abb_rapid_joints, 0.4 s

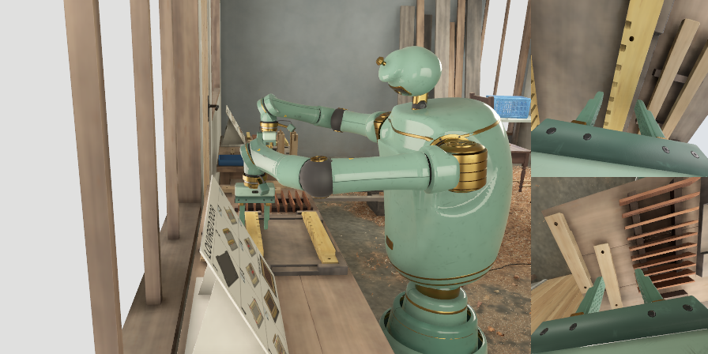R joints 87 76 -63 94 132 -128 64, 480 -482 138, -1 0 -100, 1 100 0, 54. L joints 97 0 -88 68 118 -109 13, 548 -41 58, 0 0 -100, 100 1 0, 56. Torso joints 229. Base. Camera 598 1220 553, -6 -96 -27, -100 6 2
T_ROB_R: MoveAbsJ [87.1,75.5,-63.4,94.2,132.4,-127.7,63.5], vmax, fine, tool0;
T_ROB_R: g_MoveTo 53.7;
T_ROB_L: MoveAbsJ [96.5,0.4,-87.9,68.1,118.1,-108.6,12.9], vmax, fine, tool0;
T_ROB_L: g_MoveTo 55.9;
Set_torso [229.2];
Set_base [0.0,0.0,0.0];

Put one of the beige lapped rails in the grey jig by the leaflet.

T_ROB_R: MoveAbsJ [78.1,81.0,-61.3,84.9,124.3,-115.8,41.4], vmax, fine, tool0;
T_ROB_L: MoveAbsJ [99.9,16.3,-88.3,89.3,123.0,-110.6,19.3], vmax, fine, tool0;
